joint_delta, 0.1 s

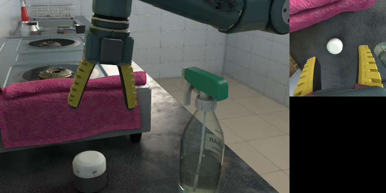R joints -50 44 42 22 -1 -101 98, 423 407 156, 9 9 -99, -74 -66 -13, 80. Torso joints 260. Base. Camera 124 834 375, 41 -84 -36, -89 -45 1

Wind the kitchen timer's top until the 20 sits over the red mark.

done
